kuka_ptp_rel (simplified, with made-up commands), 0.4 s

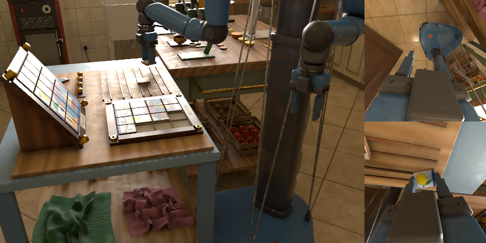R joints 76 -5 114 0 -108 -64, 157 -524 938, -1 0 -100, -20 -98 1, 49. L joints 3 -41 139 0 -99 -4, 190 223 949, 0 0 -100, 0 -100 0, 56. Torso joints 796. Base. Camera 1085 626 1399, -62 -63 -46, -71 70 -1

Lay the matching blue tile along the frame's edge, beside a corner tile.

R: PTP_REL {A1 -19.21, A2 -4.47, A3 4.63, A4 0.21, A5 -0.31, A6 -10.74}
R: GRIP(45.5)
L: PTP_REL {A1 -0.34, A2 -0.11, A3 0.08, A4 -0.03, A5 0.06, A6 0.34}
